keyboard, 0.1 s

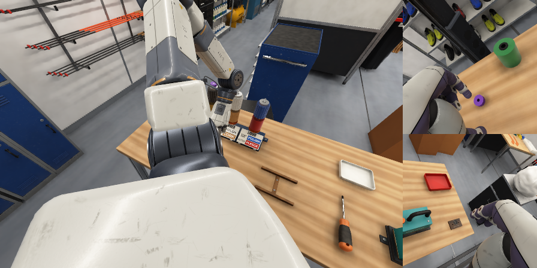R 576 194 -100, 0 100 0, 98 0 19, 96, tips 15 -12 123, 21 106 124, 4 106 125, -13 107 122, -28 104 102. L 51 509 445, 0 100 0, 40 0 92, 31, tips 15 -15 124, 15 -79 125, 7 -43 74, -10 -40 66, -22 -39 60. Base. Head 79 49. Camera 649, 0 76 65, 100 0 0

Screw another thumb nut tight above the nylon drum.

L> d1 f5 s6 q5
